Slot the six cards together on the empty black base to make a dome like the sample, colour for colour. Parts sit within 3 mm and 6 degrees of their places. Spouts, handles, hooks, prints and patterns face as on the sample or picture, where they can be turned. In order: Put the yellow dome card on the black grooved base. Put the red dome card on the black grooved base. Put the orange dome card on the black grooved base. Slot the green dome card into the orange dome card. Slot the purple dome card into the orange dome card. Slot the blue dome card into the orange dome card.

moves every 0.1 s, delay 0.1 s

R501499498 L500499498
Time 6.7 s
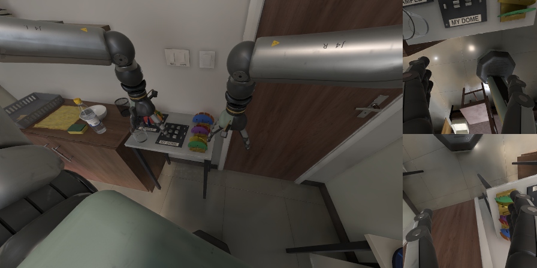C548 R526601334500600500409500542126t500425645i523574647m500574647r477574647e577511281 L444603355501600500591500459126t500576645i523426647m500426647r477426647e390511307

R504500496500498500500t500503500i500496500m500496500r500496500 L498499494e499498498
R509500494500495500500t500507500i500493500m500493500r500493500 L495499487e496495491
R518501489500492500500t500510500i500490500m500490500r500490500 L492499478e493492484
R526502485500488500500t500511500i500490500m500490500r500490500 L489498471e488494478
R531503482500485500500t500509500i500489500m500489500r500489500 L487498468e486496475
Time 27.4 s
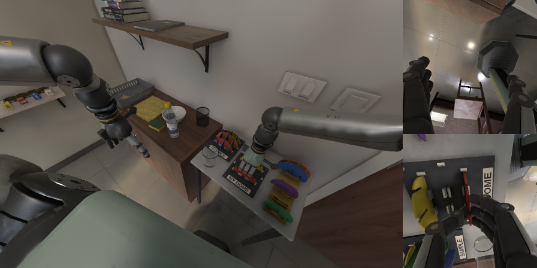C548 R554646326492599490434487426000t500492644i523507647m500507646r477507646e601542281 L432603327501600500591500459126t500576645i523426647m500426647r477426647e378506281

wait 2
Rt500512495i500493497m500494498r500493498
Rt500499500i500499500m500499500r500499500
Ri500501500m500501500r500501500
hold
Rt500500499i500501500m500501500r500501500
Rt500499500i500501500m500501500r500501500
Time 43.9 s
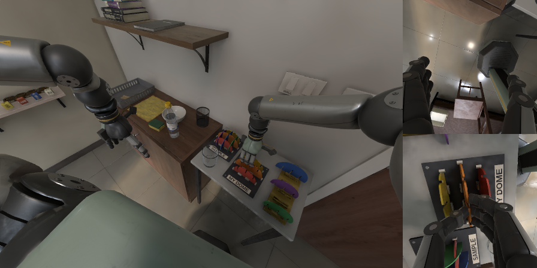C548 R558643336502598479431486429000t500491644i523505646m500506646r477507646e582536289 L432603327501600500591499459126t500576645i523426647m500426647r477426647e378506280

R500500498
hold
Rt500517491i500489495m500493498r500489495
Rt500506497i500496498m500498499r500496498
Rt500499500i500501500m500501500r500501500
hold
Rt500499500i500501500m500501500r500501500
Rr500501500
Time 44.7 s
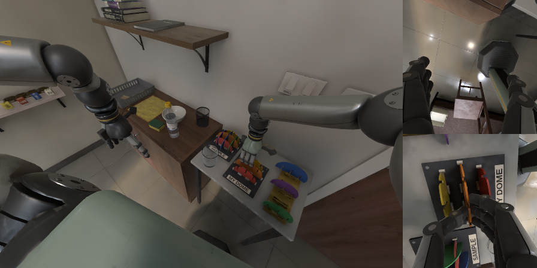C548 R558643336502598479431486429001t500489644i523507647m500508646r477508647e582536290 L432603327501600500591499459126t500576645i523426647m500426647r477426647e378506280

Rt500497500i500503500m500503500r500503500
Rt500496500i500504500m500504500r500504500
Rt500495500
Rt500497500i500505500m500503500r500503500
Rt500499500r500502500
Rm500502501
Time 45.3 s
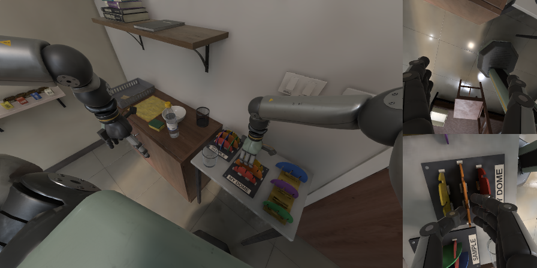C548 R558644336502598479431486429010t500485644i523512647m500512646r477513647e582536290 L432603327501600500591499459126t500576645i523426647m500426647r477426647e378506280

R501498499r500501500
R501491499
R501483498
R502474492
R506470484
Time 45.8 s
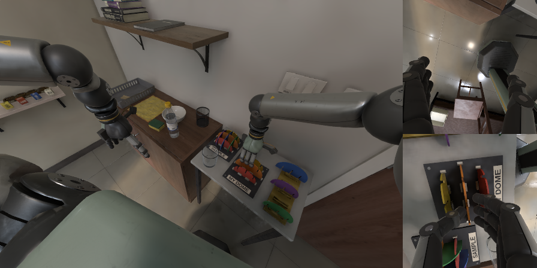C548 R558639335502598479431486429011t500485644i523514647m500514647r477514647e584531288 L432603327501600500591499459126t500576645i523426647m500426647r477426647e378506280

R514478471502499502500
R519489460504499504500
R522496453505500505500e553489464
R523499452504500505500
R521499452504499505500
